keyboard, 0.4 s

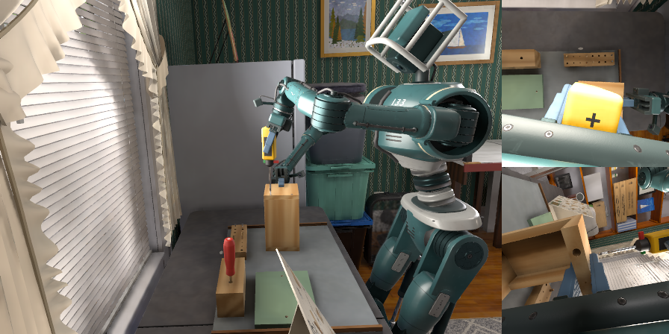R 96 395 1291, -8 0 -100, 0 -100 0, 15. L 49 223 1198, -36 93 9, 26 0 97, 42. Base. Camera 1351, -1 23 97, 100 4 0

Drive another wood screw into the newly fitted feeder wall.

R> x15 L> f8 x10
